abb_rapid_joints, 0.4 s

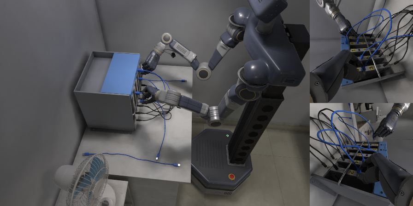R joints -19 35 35 88 30 -91 -116, 595 -122 237, 70 4 -72, -6 100 0, 1, tips 16 37 125, 18 59 126, 6 45 63, -10 43 56, -22 42 51. L joints -17 23 24 104 30 -82 -97, 558 129 255, 71 8 -70, -16 98 -5, 2, tips 14 -36 124, 15 -60 127, 7 -45 65, -10 -42 58, -21 -41 52. Torso joints 630. Base. Camera 391 948 1234, 8 -63 -77, -99 -11 -2
T_ROB_R: MoveAbsJ [-19.3,35.1,34.7,88.1,29.5,-90.8,-116.2], vmax, fine, tool0;
T_ROB_R: g_MoveTo 0.7;
T_ROB_R: Set_thumb [16.4,36.7,124.6];
T_ROB_R: Set_index [17.7,59.5,126.0];
T_ROB_R: Set_middle [6.2,45.3,62.8];
T_ROB_R: Set_ring [-10.1,43.0,56.2];
T_ROB_R: Set_little [-22.2,41.6,51.0];
T_ROB_L: MoveAbsJ [-17.1,22.9,24.5,104.3,30.2,-81.6,-96.9], vmax, fine, tool0;
T_ROB_L: g_MoveTo 1.6;
T_ROB_L: Set_thumb [14.2,-35.8,124.5];
T_ROB_L: Set_index [15.4,-60.2,126.6];
T_ROB_L: Set_middle [6.8,-44.8,64.9];
T_ROB_L: Set_ring [-9.7,-41.9,57.9];
T_ROB_L: Set_little [-21.3,-40.8,52.2];
Set_torso [630.3];
Set_base [0.0,0.0,0.0];

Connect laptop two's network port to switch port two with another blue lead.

T_ROB_R: MoveAbsJ [-17.4,37.6,34.1,83.8,29.5,-90.6,-118.4], vmax, fine, tool0;
T_ROB_R: g_MoveTo 0.0;
T_ROB_R: Set_thumb [16.1,58.5,115.7];
T_ROB_R: Set_index [19.6,37.9,117.1];
T_ROB_R: Set_middle [6.2,45.4,62.8];
T_ROB_R: Set_ring [-10.2,43.2,56.1];
T_ROB_R: Set_little [-21.6,41.9,51.7];
T_ROB_L: MoveAbsJ [-17.0,23.3,24.5,103.6,30.2,-81.5,-97.1], vmax, fine, tool0;
T_ROB_L: g_MoveTo 0.0;
T_ROB_L: Set_thumb [14.8,-44.5,121.7];
T_ROB_L: Set_index [16.5,-50.7,123.6];
T_ROB_L: Set_middle [6.8,-44.8,65.1];
T_ROB_L: Set_ring [-9.8,-41.8,58.2];
T_ROB_L: Set_little [-21.5,-41.5,51.5];
